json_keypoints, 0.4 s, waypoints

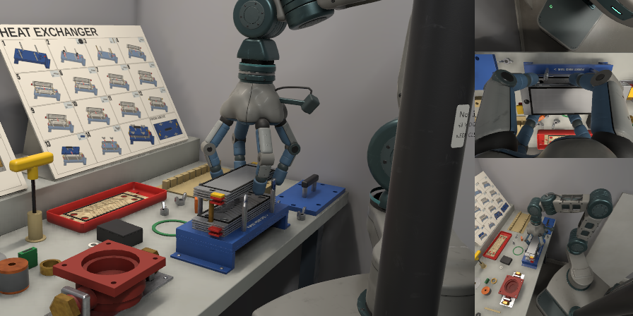R 405 60 104, -2 2 -100, 19 98 2, 82, tips 0 -50 157, 50 0 157, 0 51 157, -51 0 157. Base. Camera -356 491 369, 85 -45 -26, -46 -89 5
{"arm": {"points": [407.1, 57.1, 223.8, 395.5, 10.0, 102.9, 415.0, 109.8, 104.9], "thumb": [0.0, -50.0, 157.1], "index": [49.7, 0.0, 157.4], "middle": [0.0, 50.8, 157.2], "ring": [-50.8, 0.0, 157.0]}, "base": [0.0, 0.0, 0.000]}

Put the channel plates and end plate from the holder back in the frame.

{"arm": {"points": [407.3, 56.7, 217.0, 396.9, 17.2, 96.1, 413.7, 102.5, 98.1], "thumb": [0.0, -40.7, 155.8], "index": [33.7, 1.0, 153.4], "middle": [-3.0, 33.8, 153.2], "ring": [-33.8, 2.0, 154.0]}, "base": [0.1, 0.0, 0.000]}
